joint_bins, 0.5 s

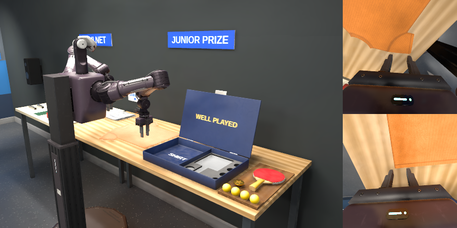R joints 116 53 -128 133 -68 0 75, 342 -209 888, 0 0 -100, 100 0 0, 36. L joints 142 38 -122 140 -62 28 129, 316 133 1010, 0 0 -100, -85 -53 0, 40. Torso joints 707. Base. Camera -780 -1523 1500, 70 67 -27, 69 -72 -1

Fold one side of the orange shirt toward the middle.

107 127 131 121 132 112 123 83 55 133 150 142 106 66 89 93 128 128 128 128
